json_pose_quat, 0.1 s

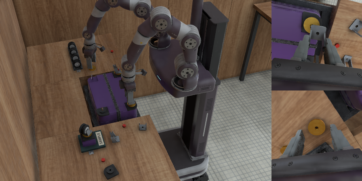R 451 -328 41, 1 0 -100, 49 87 0, 63. L 330 112 108, 1 0 -100, -1 100 0, 37. Base. Camera 643 1355 1273, -20 -72 -66, -96 28 -1
{"right": {"position": [0.451, -0.328, 0.041], "rotation": [0.003, 0.253, 0.967, 0.000], "gripper": 0.063}, "left": {"position": [0.330, 0.112, 0.108], "rotation": [0.003, -0.006, 1.000, -0.002], "gripper": 0.037}, "base": [0.000, 0.000, 0.000]}

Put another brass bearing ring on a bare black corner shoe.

{"right": {"position": [0.451, -0.328, 0.022]}, "left": {"position": [0.324, 0.096, 0.102], "rotation": [0.002, -0.010, 1.000, -0.001], "gripper": 0.000}}
